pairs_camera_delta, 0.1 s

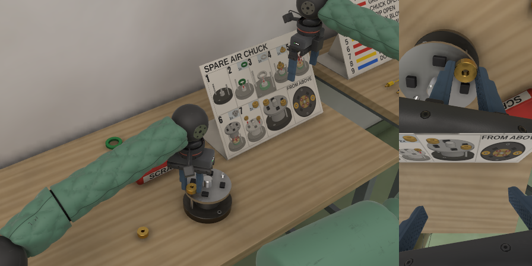R 308 -192 1398, 1 77 63, 67 -48 58, 110. L -20 137 1218, 1 77 63, -97 -16 21, 29. Camera 986, -1 -77 -64

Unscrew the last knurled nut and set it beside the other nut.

R: position x=+0 y=+0 z=+0 rotation rx=+0.1 ry=+0.0 rz=+0.0 | L: position x=+1 y=+0 z=+0 rotation rx=-0.2 ry=-21.2 rz=-17.5 grip=-10
